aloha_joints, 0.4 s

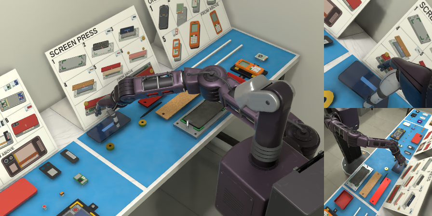R joints 95 1 -109 57 74 -51 54, 651 80 48, 1 0 -100, 97 22 1, 81, tips 13 -9 104, 20 88 105, 5 87 106, -8 34 56, -18 33 50. Torso joints 547. Base. Camera -378 609 1105, 60 -45 -66, -59 -80 0
[1.663, 0.022, -1.901, 0.992, 1.297, -0.892, 0.943, 1.00, 0.013, -0.009, 0.104, 0.020, 0.088, 0.105, 0.005, 0.087, 0.106, -0.008, 0.034, 0.056, -0.018, 0.033, 0.050, 0.547, 0.000, 0.000, 0.000]

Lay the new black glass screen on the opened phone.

[1.615, 0.024, -1.921, 0.999, 1.230, -0.852, 0.994, 1.00, 0.013, -0.009, 0.103, 0.020, 0.088, 0.105, 0.005, 0.088, 0.106, -0.008, 0.034, 0.056, -0.018, 0.033, 0.050, 0.547, 0.000, 0.000, 0.000]
